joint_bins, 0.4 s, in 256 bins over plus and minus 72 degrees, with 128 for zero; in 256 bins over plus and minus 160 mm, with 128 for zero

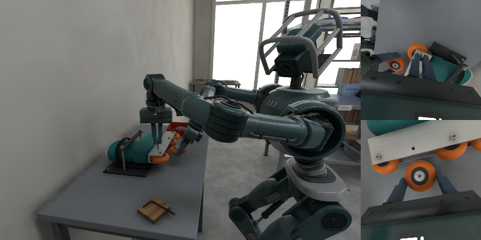R joints 101 -1 -97 92 -109 84 95, 470 99 70, 50 1 -86, 0 -100 -1, 68. L joints 105 34 -90 76 -80 101 145, 535 198 150, 0 0 -100, 98 21 0, 9. Torso joints 300. Base. Camera 330 831 438, 18 -94 -30, -98 -18 -1

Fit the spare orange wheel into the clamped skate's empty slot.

127 128 127 122 127 126 123 135 128 128 128 128 128 128 128 0 128 128 128 128
